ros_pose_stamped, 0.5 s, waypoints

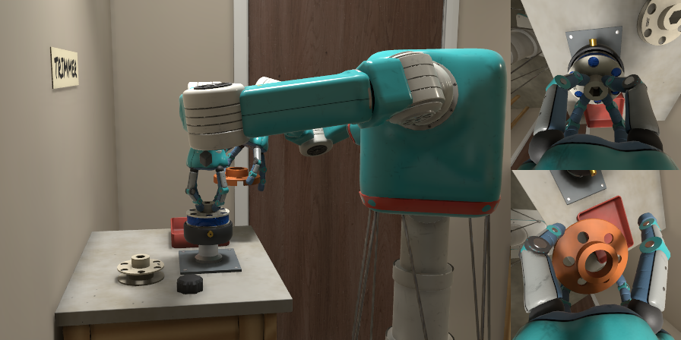R 430 -29 148, 31 34 -89, 74 -68 0, 103, tips 0 -60 123, 75 0 122, 0 56 123, -75 0 122. L 430 165 122, -1 0 -100, 43 90 0, 24, tips 0 20 122, 21 0 122, 0 -18 123, -19 0 122. Base. Camera 19 1260 388, 27 -95 -16, -96 -27 0
right_pose: {position: {x: 0.4295, y: -0.0293, z: 0.1480}, orientation: {x: -0.890, y: -0.391, z: -0.214, w: 0.095}}
right_gripper: {position: 0.1025}
right_thumb: {thumb_x: 0.0000, thumb_y: -0.0597, thumb_z: 0.1234}
right_index: {index_x: 0.0751, index_y: 0.0000, index_z: 0.1218}
right_middle: {middle_x: 0.0000, middle_y: 0.0562, middle_z: 0.1235}
right_ring: {ring_x: -0.0754, ring_y: 0.0000, ring_z: 0.1218}
left_pose: {position: {x: 0.4297, y: 0.1651, z: 0.1224}, orientation: {x: -0.221, y: -0.975, z: -0.001, w: 0.005}}
left_gripper: {position: 0.0240}
left_thumb: {thumb_x: 0.0000, thumb_y: 0.0197, thumb_z: 0.1225}
left_index: {index_x: 0.0205, index_y: 0.0000, index_z: 0.1225}
left_middle: {middle_x: 0.0000, middle_y: -0.0177, middle_z: 0.1227}
left_ring: {ring_x: -0.0191, ring_y: 0.0000, ring_z: 0.1221}
base: {forward: 0.0000, left: 0.0000, turn_left: 0.000}

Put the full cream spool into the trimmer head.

right_pose: {position: {x: 0.4295, y: -0.0293, z: 0.1481}, orientation: {x: -0.890, y: -0.391, z: -0.214, w: 0.095}}
right_gripper: {position: 0.0877}
right_thumb: {thumb_x: 0.0000, thumb_y: -0.0398, thumb_z: 0.1236}
right_index: {index_x: 0.0752, index_y: 0.0000, index_z: 0.1218}
right_middle: {middle_x: 0.0000, middle_y: 0.0255, middle_z: 0.1214}
right_ring: {ring_x: -0.0755, ring_y: 0.0000, ring_z: 0.1217}
left_pose: {position: {x: 0.4297, y: 0.1654, z: 0.1103}, orientation: {x: -0.221, y: -0.975, z: -0.001, w: 0.005}}
left_gripper: {position: 0.0090}
left_thumb: {thumb_x: 0.0000, thumb_y: 0.0029, thumb_z: 0.1137}
left_index: {index_x: -0.0022, index_y: 0.0000, index_z: 0.1097}
left_middle: {middle_x: -0.0020, middle_y: 0.0073, middle_z: 0.1077}
left_ring: {ring_x: 0.0015, ring_y: 0.0000, ring_z: 0.1114}
